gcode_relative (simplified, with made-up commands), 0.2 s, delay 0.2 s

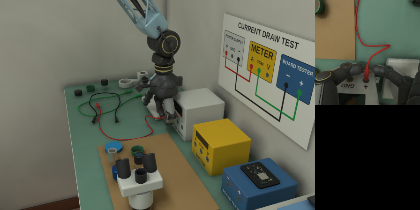R 783 -164 798, 0 0 -100, 47 89 0, 19, tips 0 -22 158, 30 125 157, 0 20 160, -30 125 157. Camera 101 -793 1321, 64 62 -45, 69 -72 -1

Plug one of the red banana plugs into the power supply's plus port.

G91 G1 X0.0 Y-0.1 Z0.0 A0.0 B0.0 C0.0 S5.9
M100 (thumb) 0.0 1.7 0.0
M100 (middle) 0.0 -4.0 0.0
